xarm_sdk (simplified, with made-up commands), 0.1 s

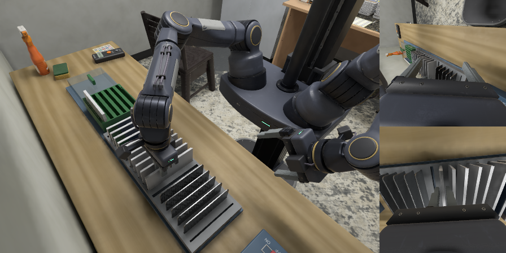R 607 -1 894, 0 0 -100, -1 -100 0, 16. L 386 193 979, 0 -70 -71, 1 71 -70, 103. Base. Camera 777 316 1449, -45 -52 -73, -77 64 2
right.set_servo_cartesian([606.9, -1.1, 893.5, -179.9, -0.2, -0.3])
right.set_gripper_position(122)
left.set_servo_cartesian([386.4, 193.3, 979.0, -135.3, 0.3, 179.8])
left.set_gripper_position(799)
base.move(0.0, 0.0, 0.0)

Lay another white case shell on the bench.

right.set_servo_cartesian([606.6, -2.3, 892.7, -180.0, -0.2, -0.3])
right.set_gripper_position(0)
left.set_servo_cartesian([386.5, 193.4, 979.0, -135.4, 0.4, 179.7])
base.move(0.0, -0.1, 0.0)
